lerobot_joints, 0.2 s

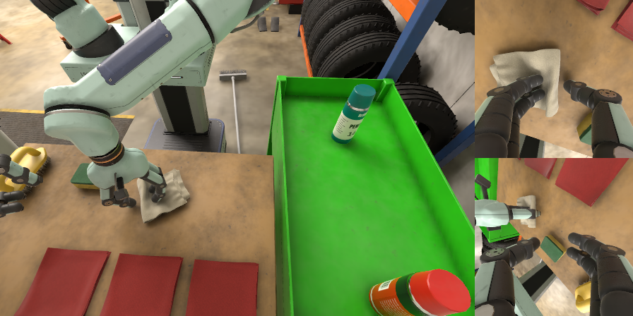R joints -14 61 -18 56 -3 98 29, 682 -36 943, -27 50 -82, 39 -72 -57, 51, tips 0 -37 177, 15 36 178, -15 36 178. L joints 26 60 50 95 132 -81 19, 622 158 825, 0 0 -100, 52 -86 0, 35, tips 0 29 177, 15 -29 178, -15 -28 178. Torso joints 491. Camera 872 433 1345, -60 -6 -80, -8 100 -2
{"right_j1.pos": -13.6, "right_j2.pos": 60.5, "right_j3.pos": -17.7, "right_j4.pos": 56.3, "right_j5.pos": -2.8, "right_j6.pos": 98.3, "right_j7.pos": 29.0, "right_grip.pos": 33, "right_thumb_x.pos": 0.0, "right_thumb_y.pos": -37.4, "right_thumb_z.pos": 176.9, "right_index_x.pos": 15.2, "right_index_y.pos": 35.6, "right_index_z.pos": 178.1, "right_middle_x.pos": -15.2, "right_middle_y.pos": 36.1, "right_middle_z.pos": 178.1, "left_j1.pos": 26.0, "left_j2.pos": 60.4, "left_j3.pos": 50.4, "left_j4.pos": 95.4, "left_j5.pos": 132.1, "left_j6.pos": -81.3, "left_j7.pos": 18.7, "left_grip.pos": 23, "left_thumb_x.pos": 0.0, "left_thumb_y.pos": 29.3, "left_thumb_z.pos": 176.8, "left_index_x.pos": 15.2, "left_index_y.pos": -28.8, "left_index_z.pos": 178.1, "left_middle_x.pos": -15.2, "left_middle_y.pos": -28.3, "left_middle_z.pos": 178.0, "t1.pos": 491.4}

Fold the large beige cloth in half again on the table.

{"right_j1.pos": -13.6, "right_j2.pos": 60.6, "right_j3.pos": -17.7, "right_j4.pos": 56.2, "right_j5.pos": -2.8, "right_j6.pos": 98.4, "right_j7.pos": 29.0, "right_grip.pos": 33, "right_thumb_x.pos": 0.0, "right_thumb_y.pos": -37.8, "right_thumb_z.pos": 176.1, "right_index_x.pos": 15.2, "right_index_y.pos": 35.4, "right_index_z.pos": 178.1, "right_middle_x.pos": -15.2, "right_middle_y.pos": 36.4, "right_middle_z.pos": 178.0, "left_j1.pos": 26.7, "left_j2.pos": 60.3, "left_j3.pos": 50.5, "left_j4.pos": 96.0, "left_j5.pos": 131.8, "left_j6.pos": -80.8, "left_j7.pos": 18.4, "left_grip.pos": 17, "left_thumb_x.pos": 0.0, "left_thumb_y.pos": 23.3, "left_thumb_z.pos": 176.8, "left_index_x.pos": 15.2, "left_index_y.pos": -23.8, "left_index_z.pos": 178.1, "left_middle_x.pos": -15.2, "left_middle_y.pos": -23.3, "left_middle_z.pos": 178.0, "t1.pos": 491.2}
